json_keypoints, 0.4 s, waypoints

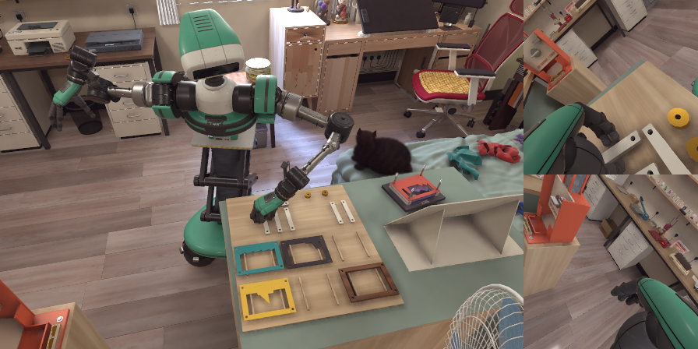R 327 -449 309, 0 0 -100, 76 -65 0, 96, tips 15 -12 123, 21 106 124, 4 106 125, -13 107 122, -28 104 102. L 466 232 24, 0 0 -100, -26 97 -1, 24, tips 15 -27 124, 23 -66 126, 6 -67 125, -10 -40 66, -21 -39 60. Base. Camera 1248 294 925, -75 -7 -66, -9 100 0
{"right": {"points": [326.7, -449.6, 428.8, 282.6, -411.6, 308.9, 370.8, -487.0, 308.7], "thumb": [15.0, -12.1, 123.1], "index": [21.1, 105.7, 124.2], "middle": [4.0, 106.3, 125.3], "ring": [-12.5, 106.7, 121.6], "little": [-28.1, 104.4, 102.2]}, "left": {"points": [465.7, 232.3, 143.7, 460.4, 253.1, 23.6, 471.8, 210.3, 23.8], "thumb": [15.0, -27.0, 124.1], "index": [23.2, -66.0, 125.6], "middle": [6.3, -66.5, 125.2], "ring": [-9.7, -40.0, 66.1], "little": [-21.3, -38.9, 59.5]}, "base": [0.0, 0.0, 0.000]}

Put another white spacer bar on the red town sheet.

{"right": {"points": [327.0, -449.4, 428.8, 282.8, -411.4, 308.9, 371.0, -486.8, 308.7], "thumb": [14.9, -12.0, 123.1], "middle": [3.9, 106.3, 125.3]}, "left": {"points": [466.0, 232.0, 142.5, 462.0, 247.1, 22.4, 470.3, 216.0, 22.6], "thumb": [15.0, -33.2, 124.1], "index": [23.4, -58.6, 125.4], "middle": [6.3, -59.3, 125.3], "ring": [-9.8, -39.9, 66.5], "little": [-20.9, -39.2, 59.1]}, "base": [0.1, -0.1, 0.000]}
